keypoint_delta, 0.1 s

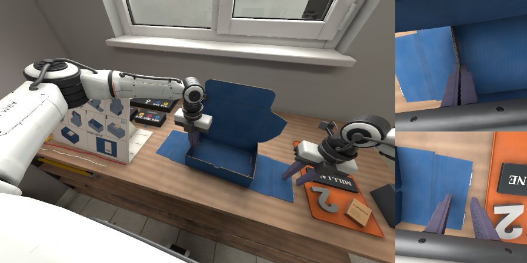R 341 470 224, -10 99 5, 92 11 -38, 38. L -16 460 369, 0 100 0, 92 0 -38, 2. Base. Camera 1275, 0 71 70, 100 0 0

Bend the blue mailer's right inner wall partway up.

R498512502500500500500500500 L499509501497500502505500499 B500500500
